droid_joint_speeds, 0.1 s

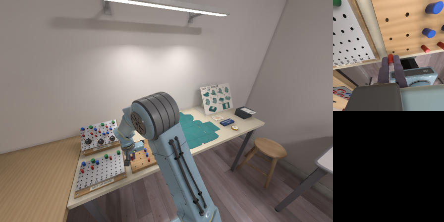R joints -22 24 -3 113 -12 50 6, 483 156 62, 0 -1 -100, 0 -100 1, 10. Torso joints 420. Camera 22 146 610, 79 -36 -50, -42 -91 0

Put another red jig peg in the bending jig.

[-0.31, 0.31, 0.03, -0.57, -0.11, 0.33, 0.26, 1.00, 0.000]
